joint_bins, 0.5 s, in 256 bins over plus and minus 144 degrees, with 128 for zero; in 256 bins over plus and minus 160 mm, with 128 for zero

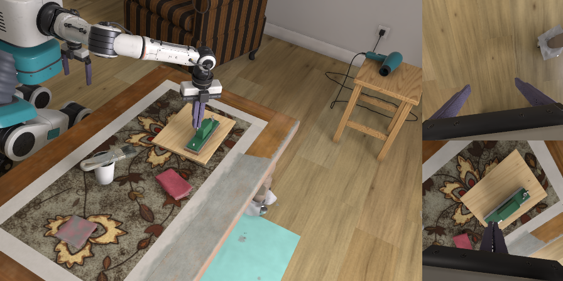R joints 55 123 -77 79 112 -77 -90, 126 -729 633, 1 0 -100, 72 -70 0, 3. L joints 32 17 -62 98 36 -98 62, 368 58 374, 0 0 -100, 0 -100 0, 128. Torso joints 35. Base. Camera -886 -1222 1528, 70 30 -65, 48 -87 12

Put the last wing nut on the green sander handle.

129 129 127 128 128 128 122 1 128 128 128 128 128 128 128 255 128 128 128 128
